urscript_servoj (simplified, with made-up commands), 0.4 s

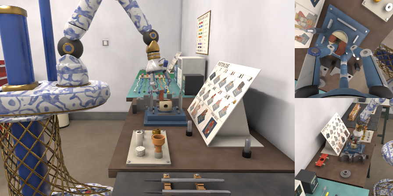R joints 4 23 -8 124 -18 26 -160, 449 -127 134, 10 -22 -97, -96 24 -16, 17, tips 0 -25 146, 10 6 145, -11 6 146. Torso joints 571. Base. Camera 179 -1050 337, 22 95 -24, 97 -23 -1
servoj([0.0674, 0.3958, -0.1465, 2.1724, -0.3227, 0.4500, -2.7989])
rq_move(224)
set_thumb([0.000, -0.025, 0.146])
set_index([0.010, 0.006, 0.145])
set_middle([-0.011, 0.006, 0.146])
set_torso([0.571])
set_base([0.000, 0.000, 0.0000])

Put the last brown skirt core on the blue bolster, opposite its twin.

servoj([0.1417, 0.4018, -0.0781, 2.1793, -0.3340, 0.4302, -2.7963])
rq_move(251)
set_thumb([0.000, -0.015, 0.142])
set_index([0.007, -0.001, 0.142])
set_middle([-0.007, -0.001, 0.142])
